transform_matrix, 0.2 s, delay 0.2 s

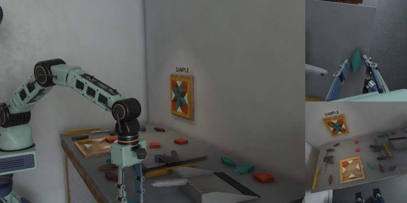R 330 -578 35, 1 0 -100, -93 -36 -1, 51. Base. Camera 12 -1453 472, 41 90 -14, 91 -42 -3
matrix: 0.360 -0.933 0.011 0.330 -0.933 -0.360 -0.003 -0.578 0.007 -0.009 -1.000 0.035; gripper: 0.051
base: 0.000 0.000 0.000

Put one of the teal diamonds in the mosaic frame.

matrix: 0.360 -0.933 0.011 0.330 -0.933 -0.360 -0.004 -0.578 0.007 -0.009 -1.000 0.032; gripper: 0.028
